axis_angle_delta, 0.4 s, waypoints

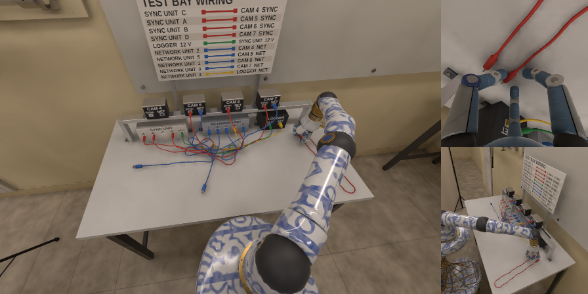R 616 -379 822, 14 3 -99, -39 92 -3, 32, tips 0 -24 146, 21 12 147, -21 12 147. Base. Head -8 50. Camera 17 140 1524, 64 -9 -77, -14 -99 0

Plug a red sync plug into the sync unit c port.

position: 0.1 0.0 -0.8; rotation: -0.66 -0.75 -0.07 0.1; gripper: 2.2; thumb: 0.0 0.5 0.1; index: -0.5 -0.3 0.0; middle: 0.5 -0.3 0.0
base: 0.0 0.0 0.0
